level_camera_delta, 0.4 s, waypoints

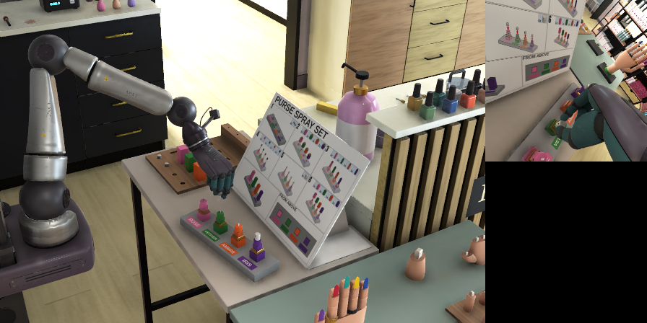R -54 905 1354, -2 100 0, 81 2 -59, 2, tips 15 34 125, 16 58 126, 6 44 68, -10 41 60, -21 40 55. Base. Camera 1033, 0 51 86, 100 -1 0

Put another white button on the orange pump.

R509498483500425498499t501506499i501493498m500501499r500500499l500501499 B500500500
